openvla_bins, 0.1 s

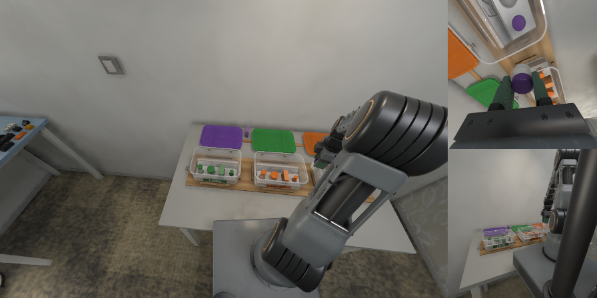R 395 51 687, 0 61 79, -37 74 -57, 35. Base. Head -2 52. Camera 724, 0 -61 -79

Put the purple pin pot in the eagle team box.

146 133 125 128 123 120 85 128 128 128 128 128
